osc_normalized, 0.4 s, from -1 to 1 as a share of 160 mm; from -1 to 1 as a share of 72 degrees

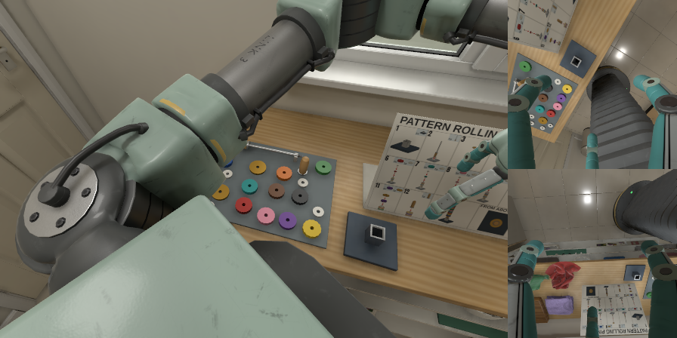R 385 -402 464, 0 0 -100, 0 100 0, 142, tips 0 -82 147, 71 41 147, -71 41 147. L 450 -33 368, 1 1 -100, 3 -100 -1, 126, tips 0 71 147, 62 -36 147, -62 -36 147. Base. Head 48 52. Camera 76 52 694, 40 46 -79, 74 -67 0

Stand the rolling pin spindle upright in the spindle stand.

[0.000, 0.002, 0.001, 0.000, 0.000, 0.000, -1.00, 0.000, 0.000, 0.000, 0.000, 0.000, 0.000, 0.000, 0.000, 0.000, -0.026, 0.421, -0.213, 0.052, -0.066, 0.156, -0.41, 0.000, -0.044, 0.002, -0.082, 0.045, 0.003, 0.082, 0.045, 0.003, 0.000, 0.000, 0.000, 0.000, 0.000]
